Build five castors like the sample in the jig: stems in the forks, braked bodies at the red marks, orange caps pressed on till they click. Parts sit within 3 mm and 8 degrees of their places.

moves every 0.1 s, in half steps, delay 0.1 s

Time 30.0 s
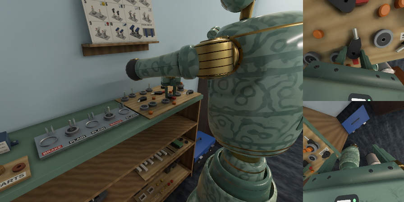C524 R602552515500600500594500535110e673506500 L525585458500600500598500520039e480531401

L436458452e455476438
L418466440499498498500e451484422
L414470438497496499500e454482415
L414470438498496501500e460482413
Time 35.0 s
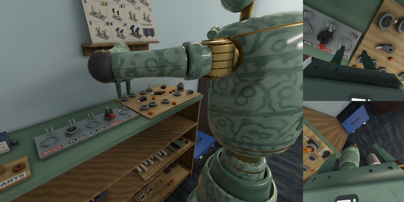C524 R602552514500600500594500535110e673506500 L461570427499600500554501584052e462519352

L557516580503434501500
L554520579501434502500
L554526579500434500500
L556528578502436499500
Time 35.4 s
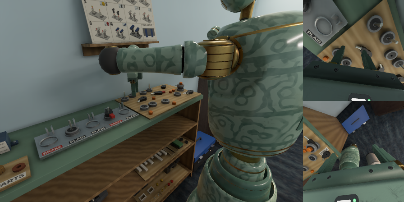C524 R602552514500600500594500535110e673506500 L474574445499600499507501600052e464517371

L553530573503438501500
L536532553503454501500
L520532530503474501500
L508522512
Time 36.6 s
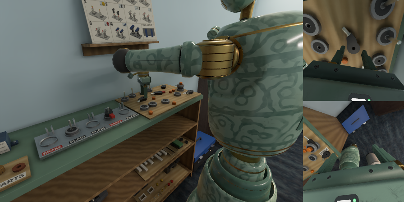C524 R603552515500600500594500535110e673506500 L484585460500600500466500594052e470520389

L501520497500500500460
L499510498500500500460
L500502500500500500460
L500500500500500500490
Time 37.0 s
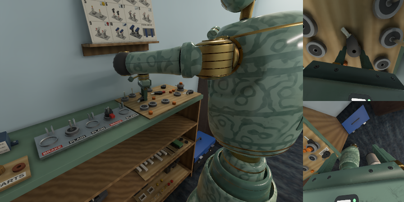C524 R602552515500600500594500535110e673506500 L484589460501600500466500594040e471523389

L501496497500500500490
L498474497500500500490
L492450491500506500500
L472448463500526500500e482482459
L449460433500546500500e471494430
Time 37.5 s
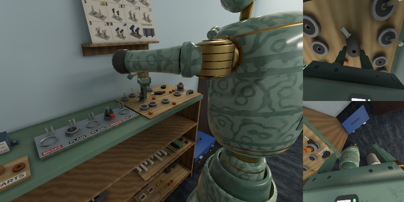C524 R602552515500600500594500535110e673506500 L483584459500600500468500595040e470520387

L435468419500554500500e471498416
L432472415499558498500
L434474414497560499500
L434474414497558499500
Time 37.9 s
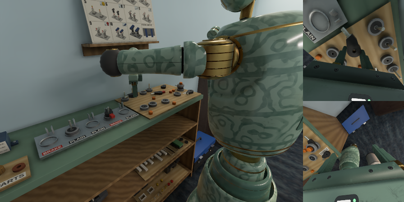C524 R602552515500600500594500535110e673506500 L470576443500600501506499600040e464519370

L432474415499558498500
L432476415499560498500
L433478413498560501500
L433482413498558501500
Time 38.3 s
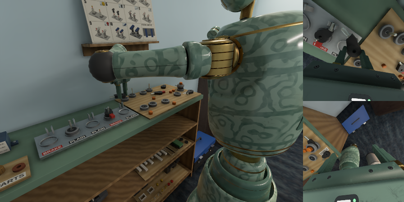C524 R602552515500600500594500535110e673506500 L455571425501600501549499587040e462519352

L431488414499558498500
L431494414499558498500
L431498414500558500500
L431498414498560501500
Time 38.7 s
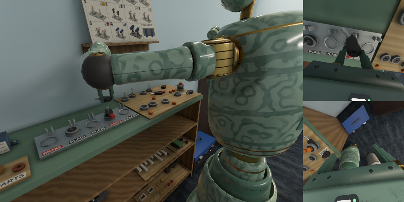C524 R602552515500600500594500535110e673506500 L440568406501600500582499558040e464520337

L433500413498560501500
L433500413500558500500
L431500414500558500500
L433502417500558500500
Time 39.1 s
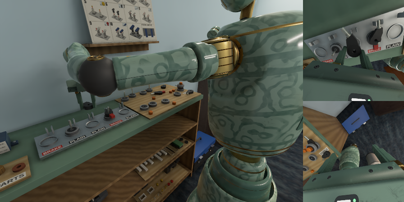C524 R602552515500600500594500535110e673506500 L425568387501600500599499517040e467520328

L448510434500546500500
L464516454499532503500
L481510476499518503500
hold
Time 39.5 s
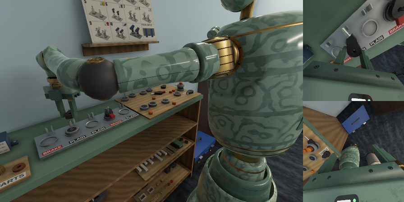C524 R602552514500600500594500535110e673506500 L413570372500600500598500482040e468521325

hold
hold
hold
hold
L499502503503500501500
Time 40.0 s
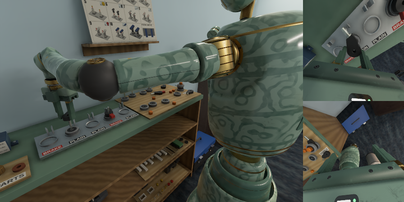C524 R602552514500600500594500535110e673506500 L412571371500600500598500480040e468521325

L497508502
L497514499501502502500
L500518500
L502528499
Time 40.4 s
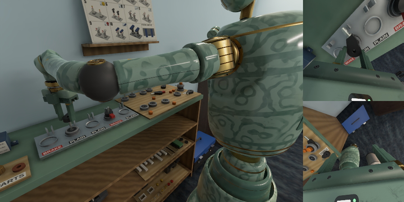C524 R602552515500600500594500535110e673506500 L411573372499600501598501479040e468522325

L502536499
L502538499
L502532499
L502522499
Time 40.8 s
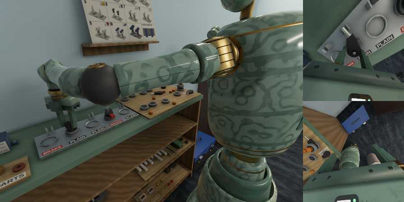C524 R602552515500600500594500535110e673506500 L412581372499600501598501479039e468524325

L500514500500500500513
hold
L502502499500500500500
hold
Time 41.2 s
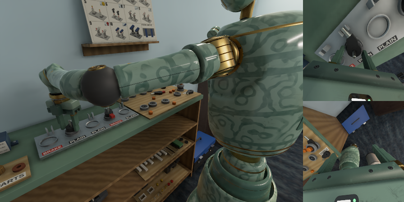C524 R602552515500600500594500535110e673506500 L412584372499600501598501479052e468525325

hold
hold
L500470500
L502442503500500500510
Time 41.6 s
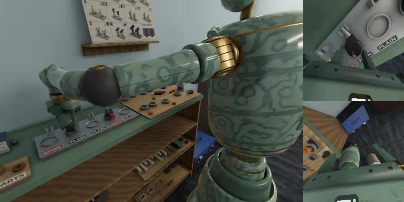C524 R602552515500600500594500535110e673506500 L412583372499600501598501479052e468525325

L515432511
L532438522500498500500
L555462542
L577486559
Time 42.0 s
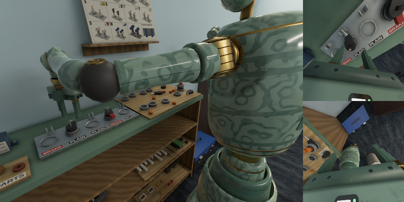C524 R602552515500600500594500535110e673506500 L416570375498600502598502480052e469522323

L587498564499498498500
L589498565
L588500568501496497500
L588504568
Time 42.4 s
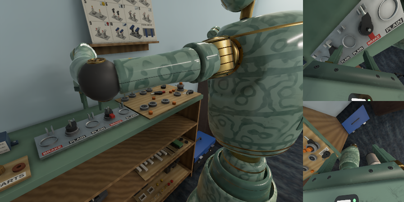C524 R602552514500600500594500535110e673506500 L435569389499600501598502481062e469521323

L590508567
L590512567502498499500
L589516565e486504546
L586520565499498498500
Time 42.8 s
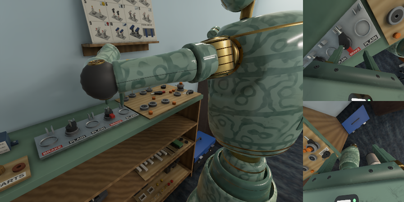C524 R602552514500600500594500535110e673506500 L455571404499600501599501483062e466523330

L586524565499496498500
L587526564
L586526562
L581526561502498499500
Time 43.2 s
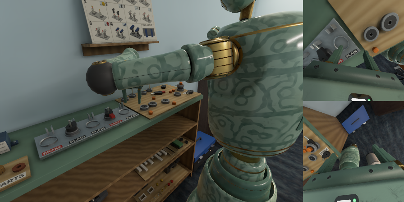C524 R602552515500600500594500535110e673506500 L474576418499600500599501485062e463525344

L561530546
L538532527
L517520510
hold
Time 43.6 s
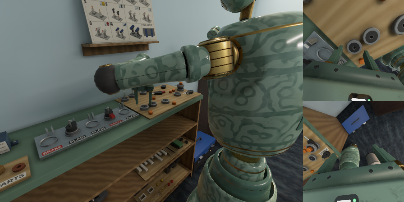C524 R602552515500600500594500535110e673506500 L485583426500600500599500486062e463530356

L502500499
hold
L500502500
L498514501
L498528501
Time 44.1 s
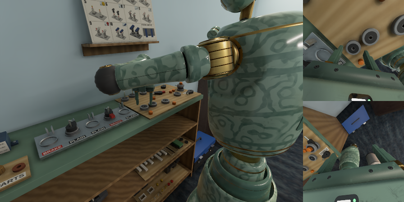C524 R602552515500600500594500535110e673506500 L485583427500600500599500486062e463530357

L500528500
L500520500
hold
hold
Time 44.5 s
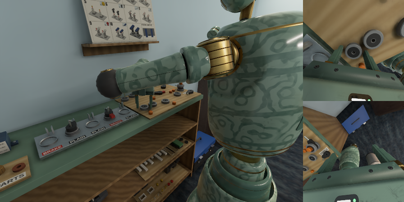C524 R602552515500600500594500535110e673506500 L485589427500600500599500486062e464533357

hold
L502500499498500501460
L502500499498500501460
L500500500500500500460
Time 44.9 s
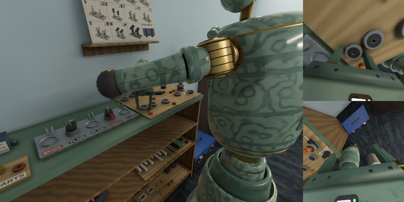C524 R602552515500600500594500535110e673506500 L485589427500600500599500486048e464534357

L499500498500500500490
L499486498500500500490
L499464498500500500490
L484450487500498500500
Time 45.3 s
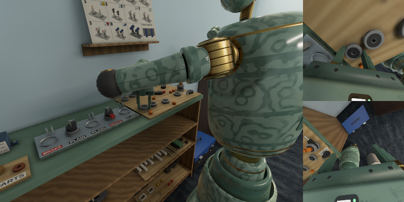C524 R602552515500600500594500535110e673506500 L485588427500600500599500486048e464533357

L457454466
L434460450500498500500
L425466444500498500500
L424470443500498500500
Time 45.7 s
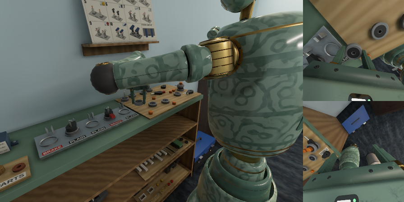C524 R602552515500600500594500535110e673506500 L476578421500600500599500488048e463527349

L423470441500496500500
L423470441
L423474441498496501500
L422480439
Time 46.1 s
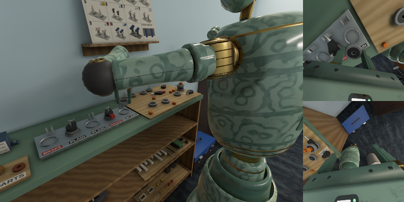C524 R602552515500600500594500535110e673506500 L459572408500600501599500489048e465523335

L420484441500498500500
L419488439500496500500
L421492438
L422498439498498501500
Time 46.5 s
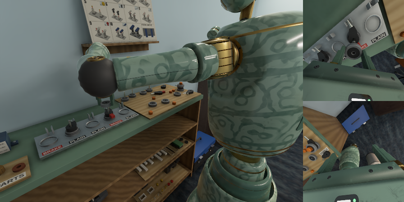C524 R602552515500600500594500535110e673506500 L442568395501600500600499492048e467521327

L419500439498498501500
L419502439499496503500
L419502439
L432506447498498501500
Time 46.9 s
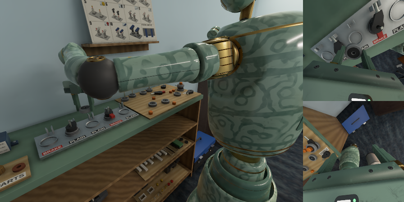C524 R602552515500600500594500535110e673506500 L424568382501600500600499494048e468521324

L451514463498498501500
L471514479
hold
L499500498
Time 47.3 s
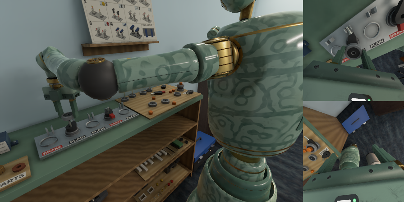C524 R602552515500600500594500535110e673506500 L412571373501600500600499495048e467522326

hold
hold
L501504502503500501500
L502508503
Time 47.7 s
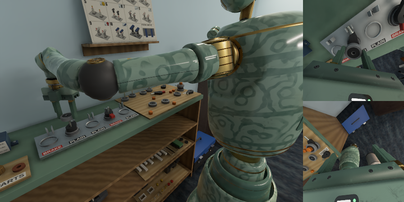C524 R602552515500600500594500535110e673506500 L412571373500600500600500495048e467522326

L501514502
L500520500501500502500
L500526500
L502530499
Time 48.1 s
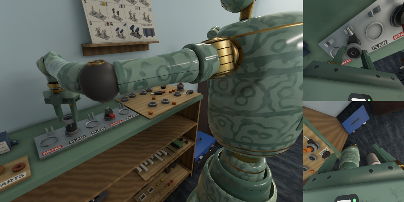C524 R602552515500600500594500535110e673506500 L412575373499600501600501495048e468523325

L502526499
L500516500500500500514
L500508500
L502502499
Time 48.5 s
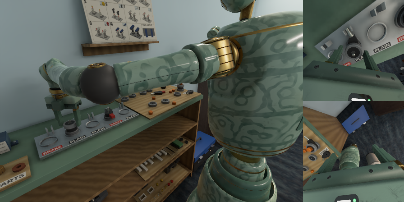C524 R602552515500600500594500535110e673506500 L412580373499600501600501495062e468524325

hold
hold
hold
L500470500
L505444504
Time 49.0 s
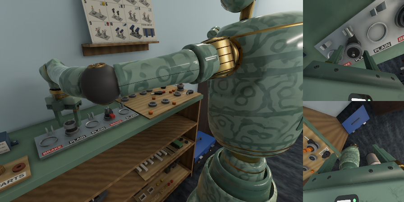C524 R602552515500600500594500535110e673506500 L412580373499600501600501495062e468524325

L529448521500494500500
L554464540500488500500
L572480555500484500500
L581492561499482498500
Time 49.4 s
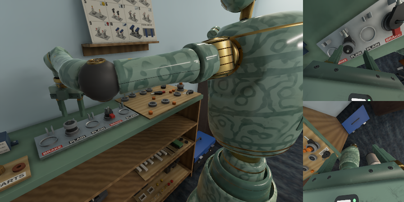C524 R602552514500600500594500535110e673506500 L418570378499600501600501500062e468521324

L586498565499482498500
L587500567501482497500
L589500565502482499500
L589500565500484500500
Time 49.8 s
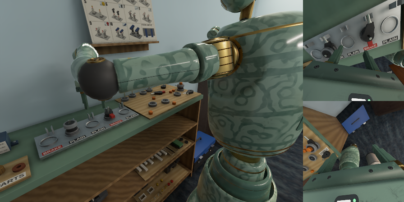C524 R602552515500600500594500535110e673506500 L436569392499600501599501513062e468521325

L586504565499484498500
L587508567501482497500
L587512567502482499500e487502552
L586514565502482499500e488500557
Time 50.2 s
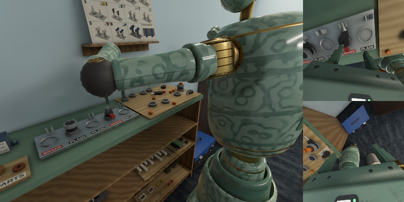C524 R602552515500600500594500535110e673506500 L455570406499600500597501526062e465522334

L585518563502482499500
L585520563502484499500
L585520563499484498500
L583520562499482498500
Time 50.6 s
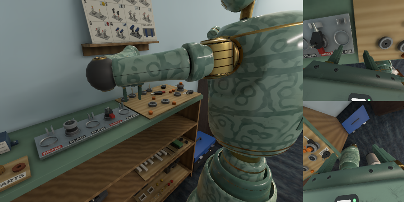C524 R602552515500600500594500535110e673506500 L474574420499600500592501539062e463523348

L582522563502482499500
L580522559502484499500
L559526544502488499500
L535530527502492499500
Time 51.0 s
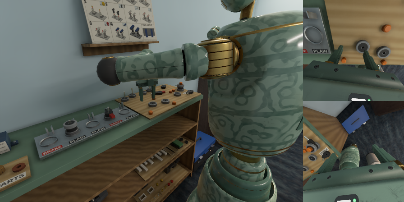C524 R602552515500600500594500535110e673506500 L492579433500600499586500550062e464525366

L517520510
hold
hold
hold
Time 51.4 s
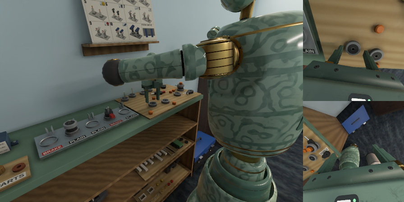C524 R602552515500600500594500535110e673506500 L497583437500600500585500553062e465527371

L499516498
L501530497
L501528497
L499520498
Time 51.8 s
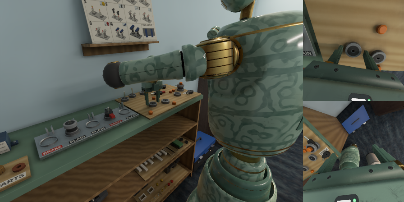C524 R602552515500600500594500535110e673506500 L497587437501600500585499553062e465530371

L499510498
hold
hold
L502498499500500500460
L502498499500500500460
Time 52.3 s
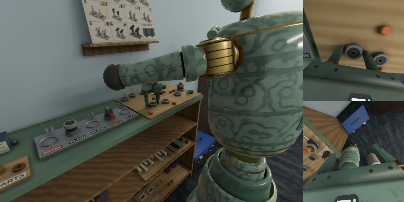C524 R602552515500600500594500535110e673506500 L497589437501600500585499553062e466531370

L500498500500500500460
L500500500501500502490
L500494500501500502490
L499472498500500500490
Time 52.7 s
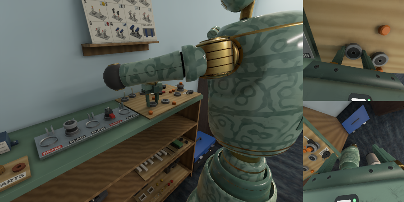C524 R602552515500600500594500535110e673506500 L497589437500600500585500553048e466531371

L491450494
L464444476
L436448456e486474437
L421452445
